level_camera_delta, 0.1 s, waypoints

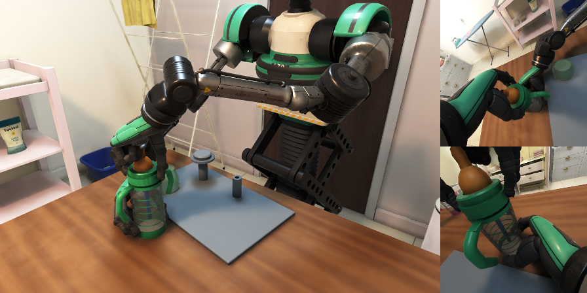R -162 438 552, 54 62 -57, -73 0 -69, 59, tips 16 9 124, 25 83 125, 6 83 125, -10 43 56, -22 42 51. L -157 307 549, 0 100 2, 93 0 -36, 61, tips 15 -9 125, 24 -84 125, 6 -84 125, -9 -41 58, -21 -40 52. Base. Camera 461, 0 42 91, 100 1 0

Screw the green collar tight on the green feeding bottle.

R500499501501500500485t503538491i497481498m500482496r500500500l501499502 L499499501500519501486t500494500i500502500m500503500r500500500l500500500 B500500500
